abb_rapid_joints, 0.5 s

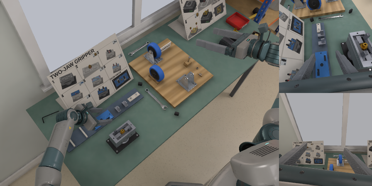R joints 82 77 -27 144 74 -82 -111, 500 -341 515, 94 17 -30, 10 -97 -24, 128. L joints 81 36 -93 83 -62 54 -57, 680 72 85, -1 -66 -75, -100 1 1, 70. Torso joints 655. Base. Camera 173 350 1212, 37 -38 -85, -66 -75 4
T_ROB_R: MoveAbsJ [82.0,77.4,-27.2,144.1,74.1,-81.9,-110.8], vmax, fine, tool0;
T_ROB_R: g_MoveTo 128.0;
T_ROB_L: MoveAbsJ [81.4,36.2,-92.6,83.0,-61.7,54.2,-57.1], vmax, fine, tool0;
T_ROB_L: g_MoveTo 70.5;
Set_torso [655.1];
Set_base [0.0,0.0,0.0];

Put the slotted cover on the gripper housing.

T_ROB_R: MoveAbsJ [82.0,77.4,-27.2,144.1,74.1,-81.8,-110.8], vmax, fine, tool0;
T_ROB_L: MoveAbsJ [77.7,35.0,-91.1,74.9,-60.3,56.2,-64.9], vmax, fine, tool0;
